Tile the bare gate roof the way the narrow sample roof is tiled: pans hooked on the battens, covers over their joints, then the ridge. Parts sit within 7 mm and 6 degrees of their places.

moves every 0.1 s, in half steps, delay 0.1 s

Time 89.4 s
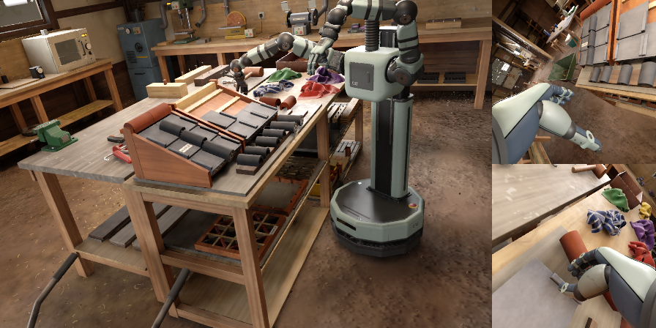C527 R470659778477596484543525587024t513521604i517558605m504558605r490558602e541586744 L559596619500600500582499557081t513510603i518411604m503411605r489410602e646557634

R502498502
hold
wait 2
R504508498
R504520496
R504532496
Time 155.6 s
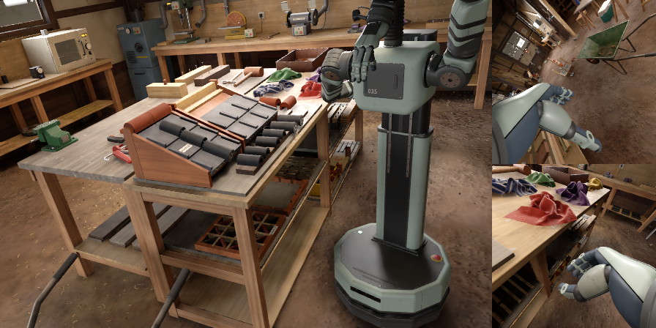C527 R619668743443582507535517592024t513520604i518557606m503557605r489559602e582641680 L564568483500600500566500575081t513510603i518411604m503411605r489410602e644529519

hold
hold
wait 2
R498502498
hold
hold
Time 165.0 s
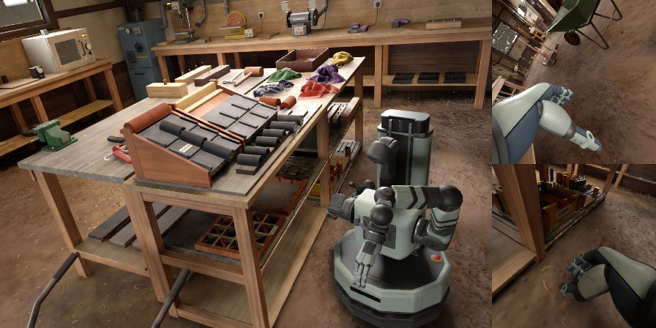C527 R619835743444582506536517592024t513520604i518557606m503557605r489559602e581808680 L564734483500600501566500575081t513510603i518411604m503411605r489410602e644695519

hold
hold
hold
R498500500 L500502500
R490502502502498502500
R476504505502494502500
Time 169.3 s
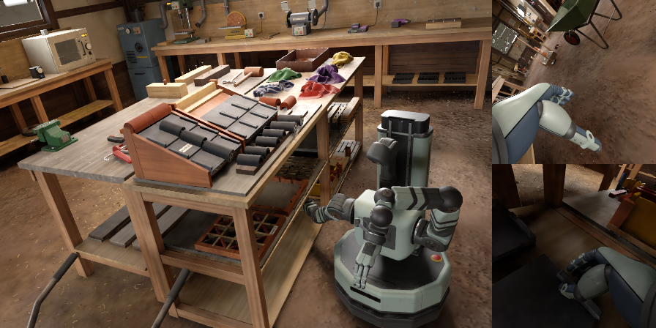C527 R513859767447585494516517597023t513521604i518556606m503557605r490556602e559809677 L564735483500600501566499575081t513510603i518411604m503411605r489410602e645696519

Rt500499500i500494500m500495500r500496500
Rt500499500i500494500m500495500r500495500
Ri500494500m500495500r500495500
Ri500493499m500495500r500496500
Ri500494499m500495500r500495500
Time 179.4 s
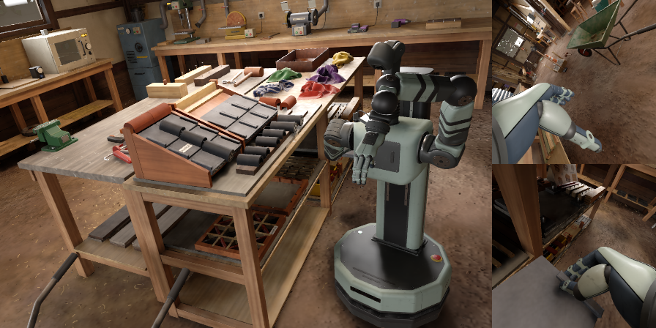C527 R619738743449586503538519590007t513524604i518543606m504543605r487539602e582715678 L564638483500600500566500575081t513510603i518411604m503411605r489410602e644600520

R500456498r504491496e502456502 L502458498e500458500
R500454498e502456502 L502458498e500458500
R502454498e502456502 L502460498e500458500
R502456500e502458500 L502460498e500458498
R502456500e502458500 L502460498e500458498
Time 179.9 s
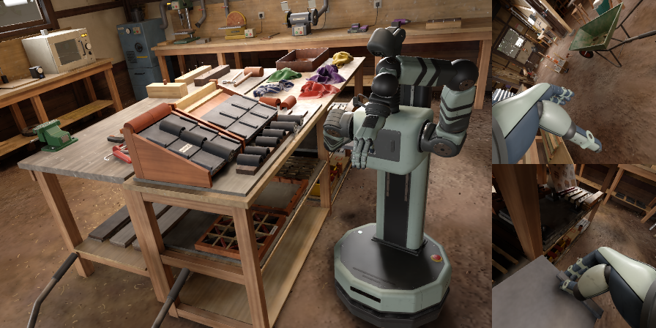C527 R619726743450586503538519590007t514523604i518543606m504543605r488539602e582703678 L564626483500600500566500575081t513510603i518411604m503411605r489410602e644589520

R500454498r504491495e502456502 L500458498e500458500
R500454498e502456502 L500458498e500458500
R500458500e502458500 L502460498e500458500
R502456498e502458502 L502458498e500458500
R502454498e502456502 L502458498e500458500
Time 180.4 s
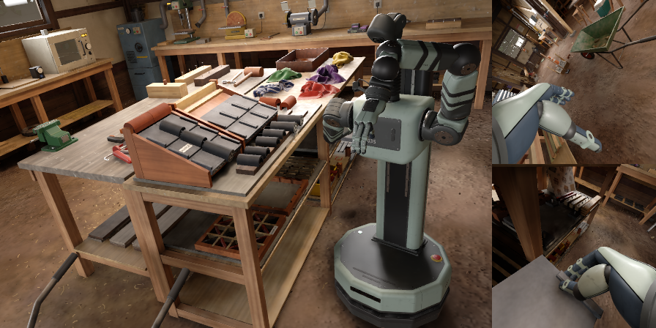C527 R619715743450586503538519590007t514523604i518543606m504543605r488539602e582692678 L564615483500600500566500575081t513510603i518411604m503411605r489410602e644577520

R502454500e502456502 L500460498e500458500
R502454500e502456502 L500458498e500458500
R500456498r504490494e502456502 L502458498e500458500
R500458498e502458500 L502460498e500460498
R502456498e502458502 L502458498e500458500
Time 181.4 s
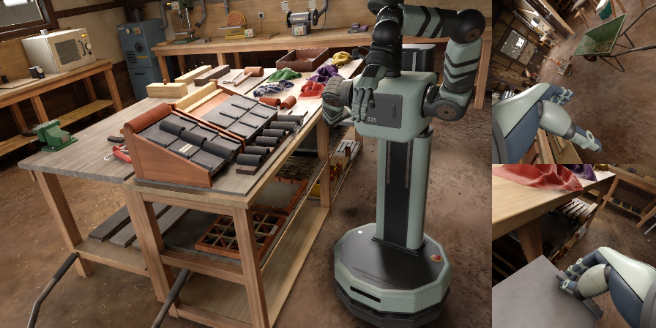C527 R619693743450586503538519590007t514523604i518543606m504543605r488538602e582670678 L564593483500600500566500575081t513510603i518411604m503411605r489410602e644555520

R502454498e502456502 L500458498e500458500
R500456498e502458500 L502458498e500458500
R500456500e502458500 L502460498e500458500
R500456500t503540478r504489494e502458500 L502460498e500458500
R502454498e502456502 L502458498e500458500
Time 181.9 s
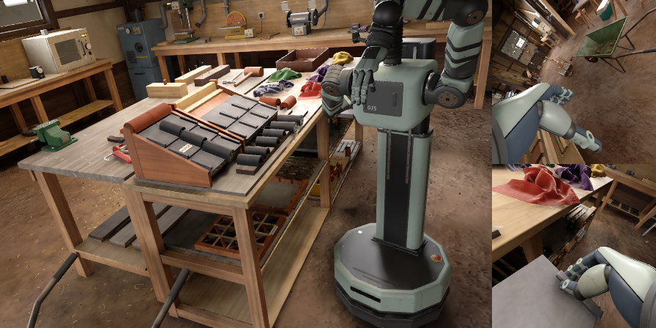C527 R619682743449586503538519590007t514523604i518543606m504543605r488538602e582658678 L564582483500600500566500575081t513510603i518411604m503411605r489410602e644544520

R502456498e502456502 L502460498e500460500
R502458498r502491494e502458500 L500462498e500460498
R502464498e504460498 L500466498e502460496
R502470498r501493495e504466496 L502474498e504464494
R500478498r499496497e502476498 L502482496e502476496
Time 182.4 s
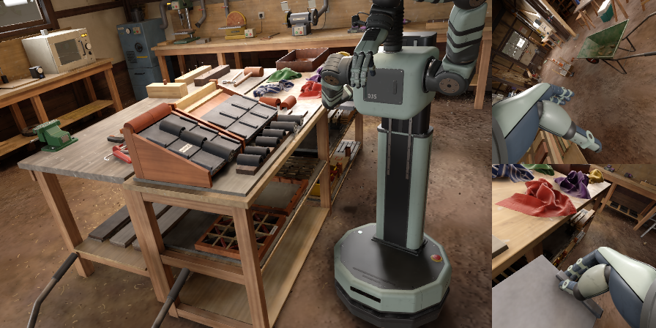C527 R619671743450586503538519590007t514523604i518543606m504543605r492539602e582647678 L564571483500600500566500575081t513510603i518411604m503411605r489410602e644533520

R500486498e502488500 L502490498e500488500
L500496498
Rm499494497r500492495
R502496500
L502498498
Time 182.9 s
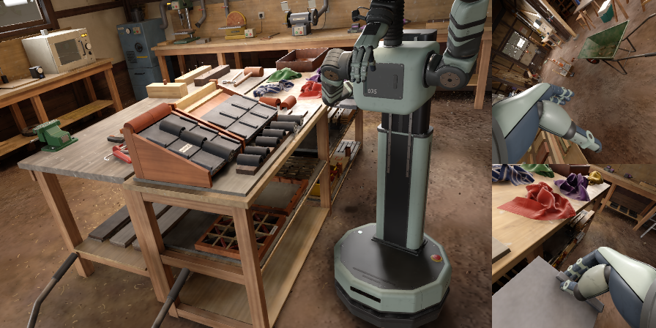C527 R619669743449586503538519590007t512524604i518543606m504544605r490543602e582644677 L564569483500600500566500575081t513510603i518411604m503411605r489410602e644529519

Rt506539478i497478488m501495498
R500492498
R496480502
R488466508500498502500m500494497r502491495
R471452517
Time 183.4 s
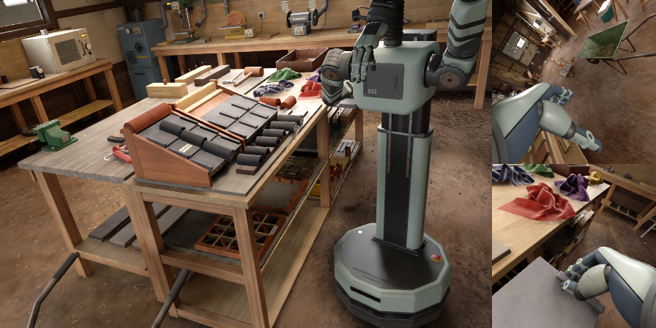C527 R618667743449586503538519590007t512524604i518543606m504544606r489542602e582644678 L564568483500600500566500575081t513510603i518411604m503411605r489410602e644529519

R453444527500496502500
R433440534502496502500t507539478r501493496
R421442538502496502500
R413444536502496502500
R409450531502496502500i497477487m501495498r500494497
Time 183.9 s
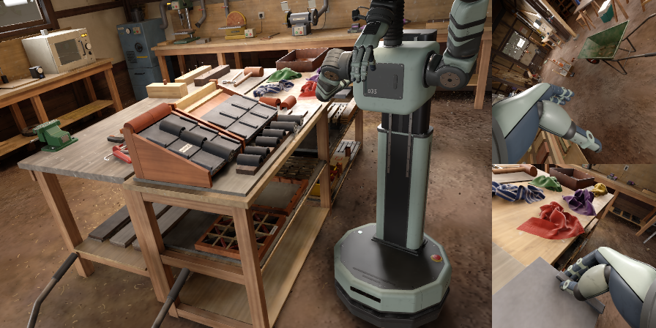C527 R604654751449586503535518592007t513524604i518543606m503544605r491542601e574639682 L564568483500600500566500575081t513510603i518411604m503411605r489410602e644529519

R407452525502496502500
R405454521502498504500
R403456517502498504500m501494497
R402460513502496504500
R400462507502496504500
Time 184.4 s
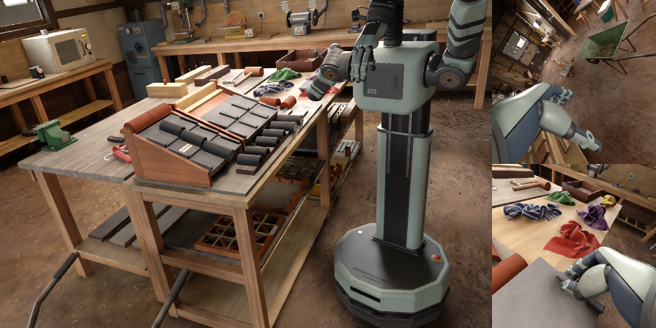C527 R578642758447585504532516593007t513524604i518543606m503544605r490543601e564637682 L564568483500600500566500575081t513510603i518411604m503411605r489410602e645529519

R400464503502498504500
R398464499502498504500m500493496
R400468493502498504500
R398470487502496504500
R399472481
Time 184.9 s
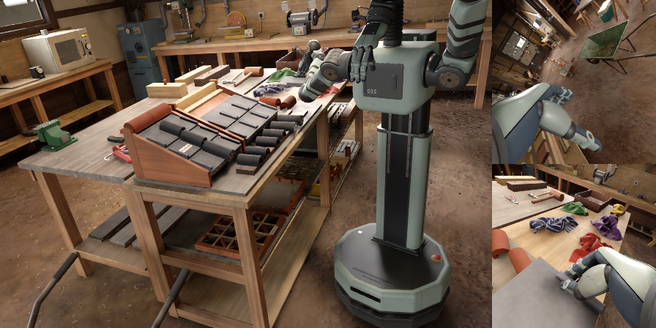C527 R550634759446584505530514594007t513524604i518543606m504544605r490543601e555637680 L564568483500600500566500575081t513510603i518411604m503411605r489410602e645529519

R399472477502498504500
R401474473502498504500
R401476467502498504500
R403480463500498504500
R405482457500498506500
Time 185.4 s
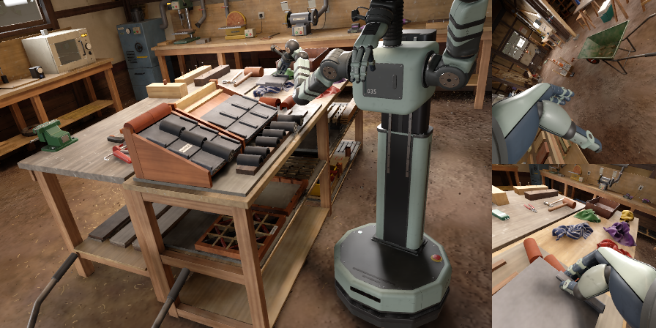C527 R522628752444583506528512595007t513524604i518543606m503544605r490543601e548638675 L564568483500600500566500575081t513510603i518411604m503411605r489410602e645529519

R407482453502498506500
R409484449502498504500
R411486447500498504500
R414486443500498506500
R414488439500498506500
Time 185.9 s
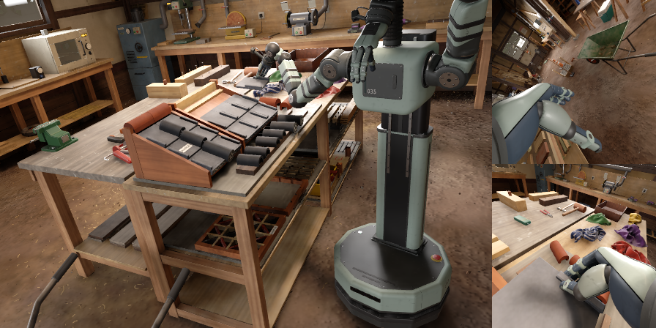C527 R496624739442581507526511596007t513524604i518543606m503544605r490543601e543639671 L564569483500600500566499575081t513510603i518411604m503411605r489410602e645529519

R418490436502498504500t507539478m500494498r500494497
R420492434502498504500
R422492432500498506500
R422492428500498506500
R426494424500498506500
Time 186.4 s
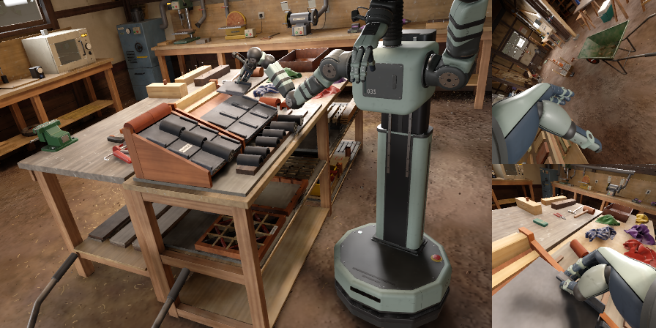C527 R473623722439579508525510596007t513524604i518543606m503544606r489543601e539639669 L564569483500600500566499575081t513510603i518411604m503411605r489410602e645529519

R428496422500498506500
R432498420500500506500
R434498418500500506500
R436500416500498506500
R440500416500498506500
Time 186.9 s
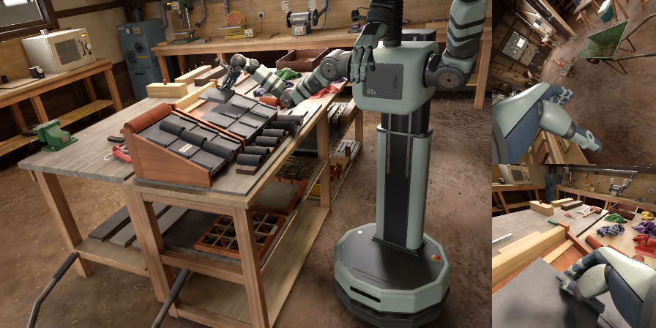C527 R453623700436576509524509597007t513524604i518543606m503544606r489543601e533635667 L564569483500600500566499575081t513510603i518411604m503411605r489410602e645529519

R448500420500500506500
R460500433500500506500
R475500453
R489498474
R498496488
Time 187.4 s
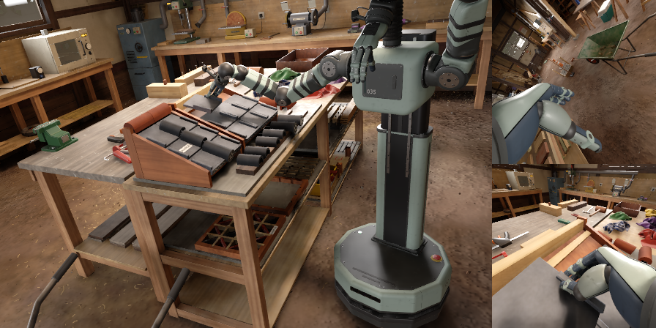C527 R439625681433573510524508597007t513524604i518543606m503544606r489543602e526631663 L564569483500600501566499575081t513510603i518411604m503411605r489410602e645529519

hold
R504494500500500502500
hold
hold
hold
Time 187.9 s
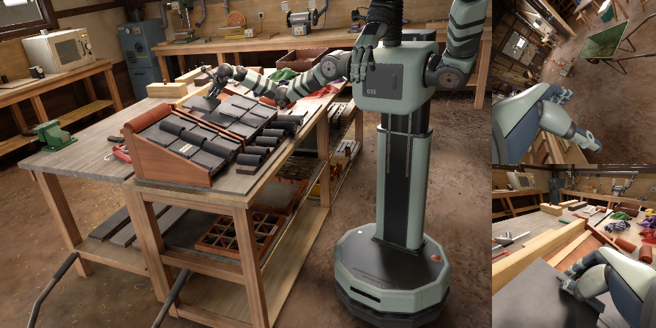C527 R438625680432573510523508597007t513524604i518543606m503544606r489543602e526631663 L564568483500600501566499575081t513510603i518411604m503411605r489410602e645529519

hold
R508494500
R508492500
hold
hold
R504496500
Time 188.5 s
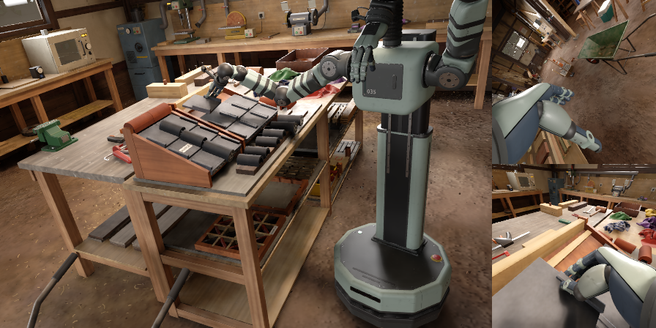C527 R439624680432573510523508597007t513524604i518543606m503544606r489543602e526631663 L564569483500600501566499575081t513510603i518411604m503411605r489410602e645529519

R504496502498500502500
R506496506496502504500
R506498510496506506500
R500502514496508508500
R494508516496506508500t508539477m501493496r502494498
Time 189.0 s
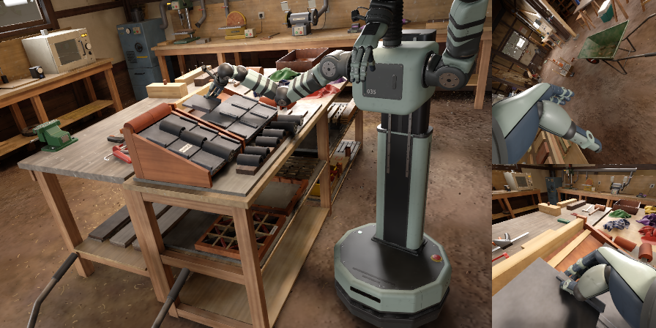C527 R439625681431571511526510596007t513524604i518543606m503544606r489543602e526631663 L564569483500600501566499575081t513510603i518411604m503411605r489410602e645529519

R490516514496504506500
R486522510
R488520502
R492516496
R496508490
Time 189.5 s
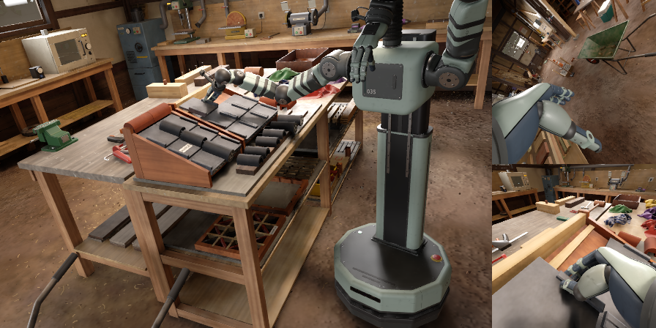C527 R435630684429570512528513595007t513525604i518544606m503544605r491543602e527630665 L564569483500600500566499575081t513510603i518411604m503411605r489410602e645529519

R498502486496498502500
R498502490494498504500
R500506496492496504500
R502506496492496504500t507537479i497475486m501491496
R504502494
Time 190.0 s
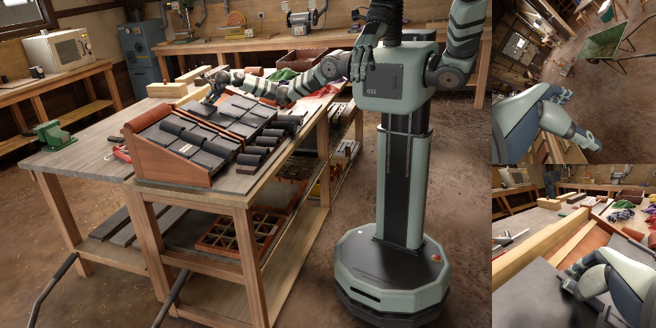C527 R434633683428569508526517595006t514526603i518545606m503545605r491544602e527631664 L564568483500600500566500575081t513510603i518411604m503411605r489410602e645529519

R506500494498496502500
R506498492
hold
hold
hold
R502496498502498500500
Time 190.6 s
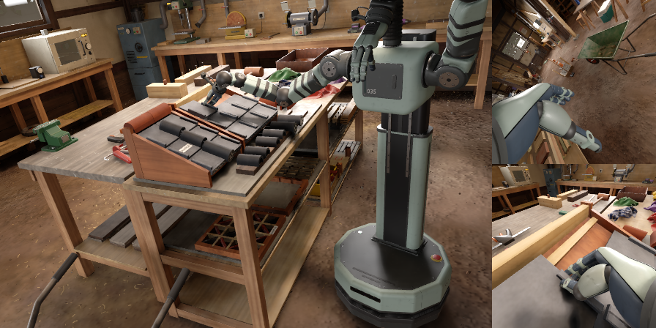C527 R434634682428569506525518595006t514526603i518545606m503545606r491544603e528632664 L564568483500600500566500575081t513510603i518411604m503411605r489410602e645529519

R502494500i497473485
R500492502504498500500
R500494504
R500498502500496500500
R500500500496496502500
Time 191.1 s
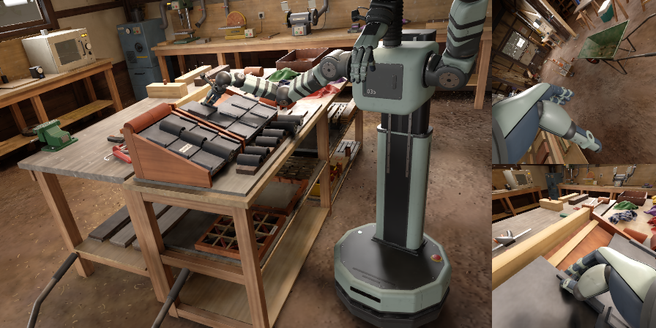C527 R433634683428569508524515596006t514526604i518545606m503545606r491543602e528631665 L564569483500600501566499575081t513510603i518411604m503411605r489410602e645529519

R500500496
R502500494498498502500
R504498494
R506498494
hold
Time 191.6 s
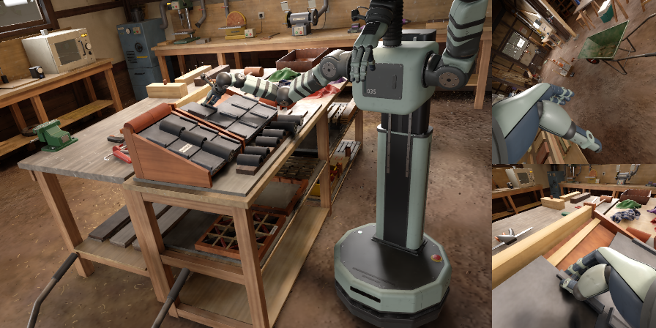C527 R433635683428569506522516596006t515526603i518545606m503545606r491543602e528632665 L564568483500600500566500575081t513510603i518411604m503411605r489410602e645529519

hold
R504496498500498500500t505536480m501491495r500494497
R504496502502500500500
R504496504504502498500
R504496506504502498500
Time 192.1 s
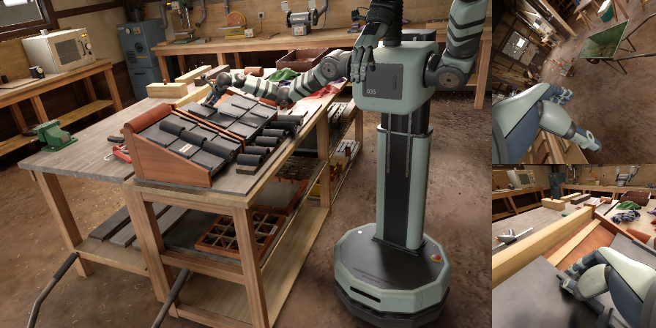C527 R433635683428569507522514596006t514526604i518545606m502544605r490542602e528632665 L564569483500600501566499575081t513510603i518411604m503411605r489410602e645529519

Rt505537479m502493496
hold
hold
hold
R504496500502502500500
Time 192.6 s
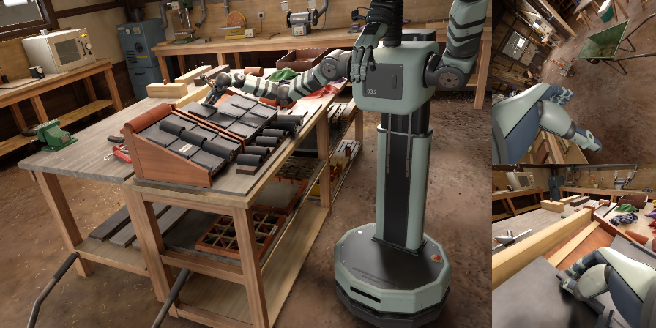C527 R433635684429570508523512597006t514525604i518545606m503544605r490542602e528631666 L564568483500600500566499575081t513510603i518411604m503411605r489410602e645529519

R504498500504502498500
R504498498
R502498496502500498500
R502498496
R502498496
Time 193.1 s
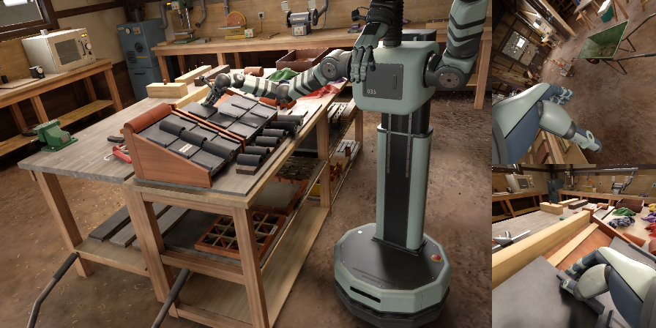C527 R433635683430571512524508597006t514525604i518545606m503544605r490542602e528630666 L564568483500600500566499575081t513510603i518411604m503411605r489410602e645529519

hold
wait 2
R504500500500500500500t503531486i498480490m501494497r501496498
Rt501511497i499493497m500498499r500499499
Rt500499500i500501500m500501500r500501500
hold
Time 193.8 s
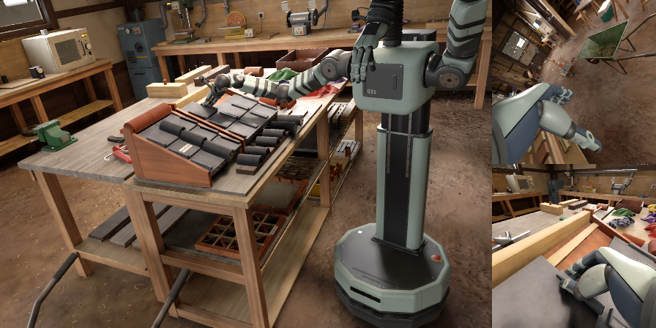C527 R433635683430571512525508597007t514525604i518545606m503544605r490542602e528629666 L564569483500600501566499575081t513510603i518411604m503411605r489410602e645529519

Ri500501500m500501500r500501500
Rt500500499m500501500r500501500
Rt499498500i500503500m500503500r500503500
Rt499495500i500508499m500509500r500508500
Rt498492501i500513499m500511500r500510500
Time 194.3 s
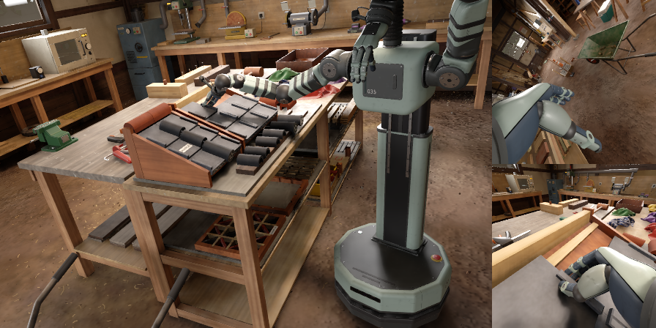C527 R433635683430571512524508597013t515522604i518548606m503547605r490545602e528630666 L564569483500600501566499575081t513510603i518411604m503411605r489410602e645529519

Rt497493501i500509499r500509500
Rt497494501r500508500
Rt497497500
Rm501501500
Rt497500500
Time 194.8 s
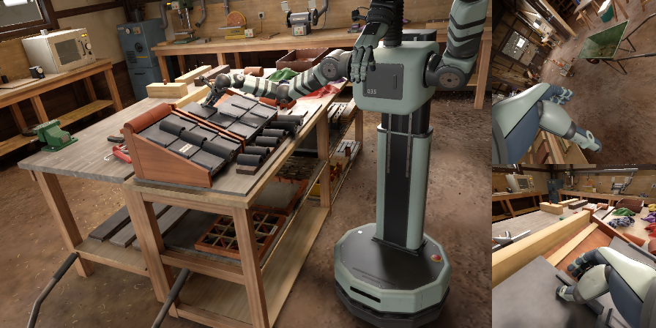C527 R433635683430571512524508597030t513515604i518558605m503557605r490558602e528630666 L564569483500600501566499575081t513510603i518411604m503411605r489410602e645529519

hold
Rt498501500i500499500
Rt498502500
R502498500
R502488500t498503500
R504476502
R508468506502500498500t500502500
R516468512504498496500t501502500
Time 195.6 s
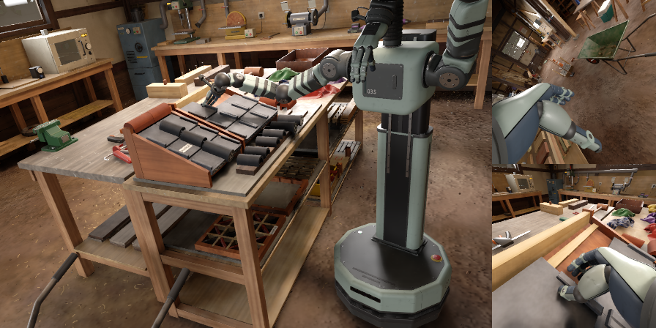C527 R433633683430571512525508597027t511517605i518557605m504558605r490558602e527629666 L564569483500600501566499575081t513510603i518411604m503411605r489410602e645529519

R531476527504498492500
R547488541504498488500t501503500
R564496556506496486500
R576500566508496484500
R584502570506496484500e549530519
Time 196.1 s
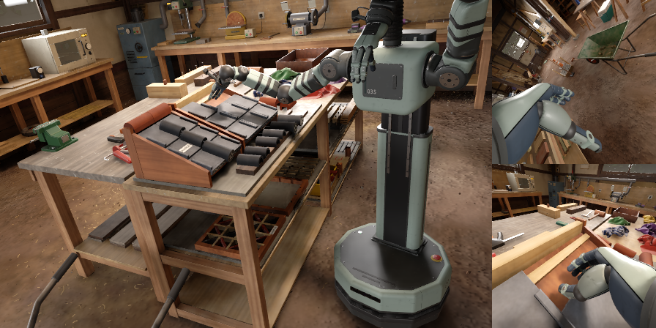C527 R443628692436576513522502597024t512520605i518557605m504558605r490558602e531631668 L564569483500600501566499575081t513510603i518411604m503411605r489410602e645529519

R586504569506496486500
R588506567506498488500
R590508565504498488500
R590510563502498488500
R590512561502498488500
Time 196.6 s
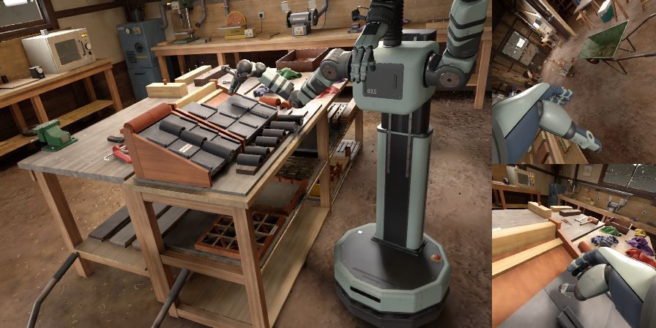C527 R466630710446583515519494598024t512521605i518557605m504558605r490558602e544640671 L564568483500600501566499575081t513510603i518411604m503411605r489410602e645529519

R592512559504498490500
R594514557502498492500
R597514553502500492500
R597516551502500492500
R599516551500500494500
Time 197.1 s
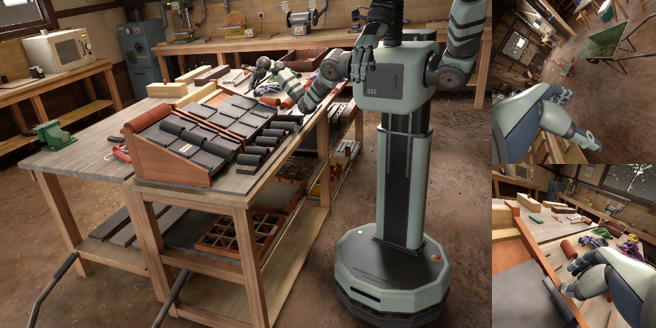C527 R490634726453587516516490598024t512521605i518557605m504558605r490558602e553648669 L564568483500600501566499575081t513510603i518411604m503411605r489410602e645529519

R599518549500500494500
R599518545500502496500
R601520541500502496500
R603520539498502496500
R603520537
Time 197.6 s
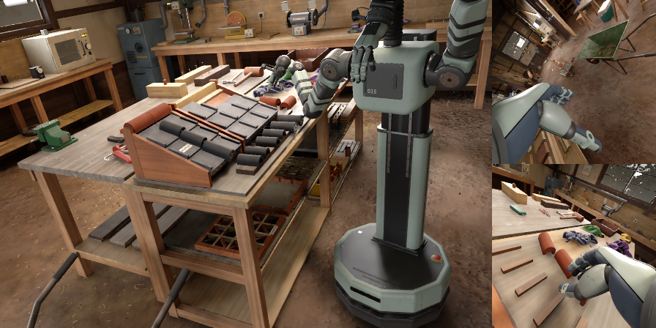C527 R516639739457589516516490598024t512521605i518557605m504558605r490558602e558652665 L564569483500600501566499575081t513510603i518411604m503411605r489410602e645529519

R603522533498502498500
R605524531496504500500
R605524527
R607524523496504500500
R607526521496506502500
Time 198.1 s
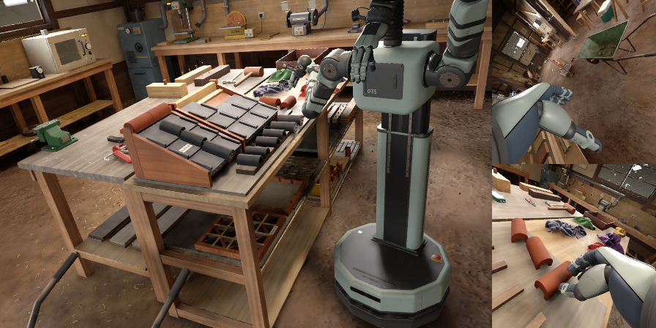C527 R544646748458590515517492598024t512521605i518557605m504558605r490558602e556652665 L564569483500600501566499575081t513510603i518411604m503411605r489410602e645529519

R608526517496506504500
R610528511494506504500
R610528507494508504500
R610530503494508504500
R610532499494508506500
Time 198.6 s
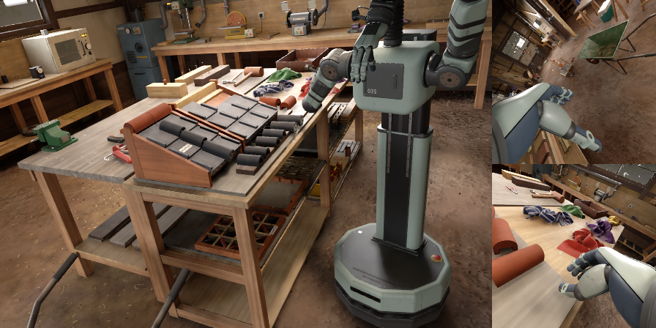C527 R572653752456589513522497597024t512521605i518557605m504558605r490558602e559647672 L564568483500600501566499575081t513510603i518411604m503411605r489410602e645529519

R608532493492508508500
R608532487492508508500
R607532481492508508500
R605534477490510510500
R597532473490510510500
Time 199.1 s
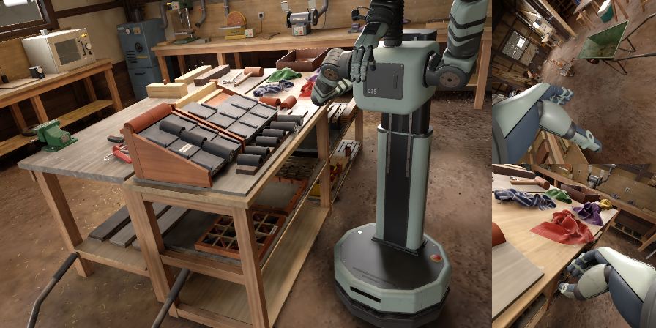C527 R600662750451586510529506596024t512521605i518557605m504558605r490558602e571642679 L564568483500600500566500575081t513510603i518411604m503411605r489410602e644529519

R583528470490510510500
R559520476492508510500
R535512483494506506500
R514504492496504502500
hold
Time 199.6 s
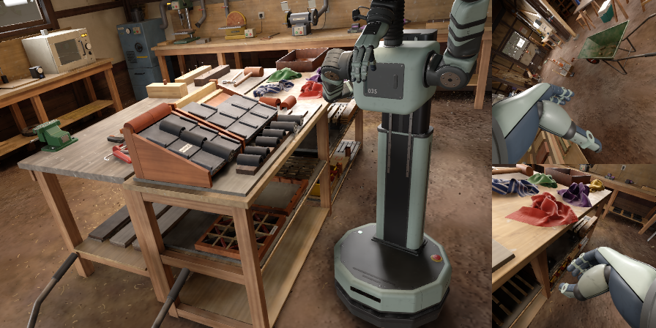C527 R618668744444582507535516592024t512521605i518557605m504558605r490558602e583641680 L564568483500600500566500575081t513510603i518411604m503411605r489410602e644529519

hold
hold
hold
hold
R500502498
R498504498
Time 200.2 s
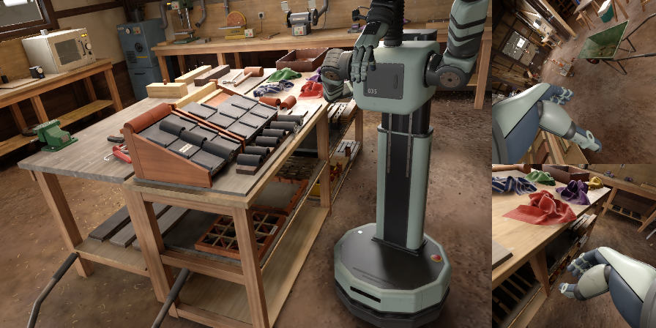C527 R619669744444583506536517592024t512521605i518557605m504558605r490558602e584641679 L564568483500600500566500575081t513510603i518411604m503411605r489410602e644529519

hold
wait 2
L502502500
R500504500e494506502 L502506500e500508500
R500512500e494514502 L500512498e498516500
R500520498e498522502 L500520498e498522500
